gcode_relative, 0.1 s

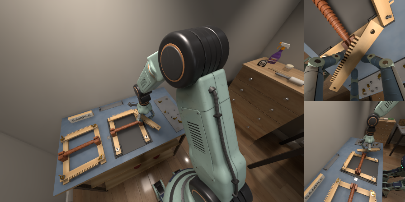R 431 47 98, 0 -1 -100, 44 -90 0, 42, tips 0 -36 147, 21 14 145, -23 14 145. Base. Camera 44 177 710, 61 -28 -74, -42 -91 0

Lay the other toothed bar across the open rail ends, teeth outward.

G91 G1 X-9.2 Y13.4 Z0.0 A0.0 B0.1 C5.9 S27.3
